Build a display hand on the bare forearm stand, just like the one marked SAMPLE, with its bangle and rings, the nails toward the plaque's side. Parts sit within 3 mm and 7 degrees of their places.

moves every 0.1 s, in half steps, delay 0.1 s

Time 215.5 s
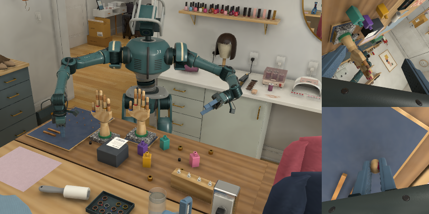C527 R371729612500600500514500401015e367655685 L561690617417537459504430428100e609672715

R511452501500556500500
R514452502500556500500
R515452503500556500500e497474505
R518454503502556499500e500474503
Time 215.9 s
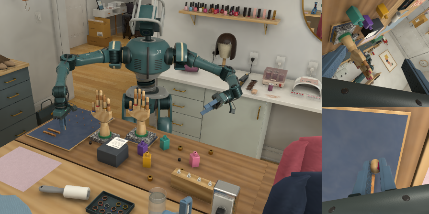C527 R373719613499600499472499404015e366650686 L561690617417537459504430428100e609672715

R521454504502558499500e501474502
R522456505501558502500e502478499
R524456504500556500500
R524456504500556500500
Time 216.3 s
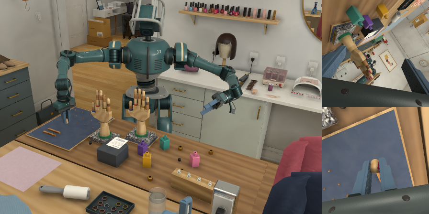C527 R378709614500600500435500424015e366645687 L561690617417537459504430428100e609671715

R525456503500558500500
R528458503500558500500
R529458505500556500500
R528458506500556500500
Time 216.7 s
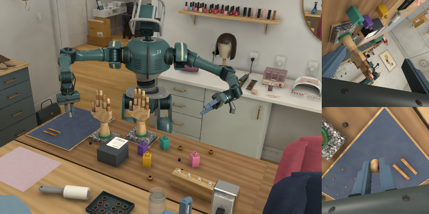C527 R384700614499600499409499459015e366641687 L561690617417537459504430428100e609672715

R529460505502556499500
R529460505502556499500
R531460503500558500500
R532460505500558500500e510476497
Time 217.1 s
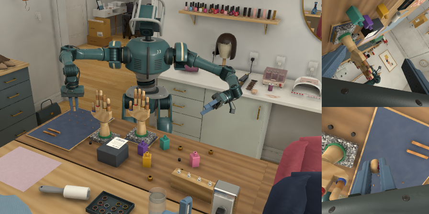C527 R391691615500600500400500501015e368637686 L560690617417537459504430428100e609672715

R532462505500556500500e512474496
R532464505500556500500
R532464505500556500500
R535464505500558500500
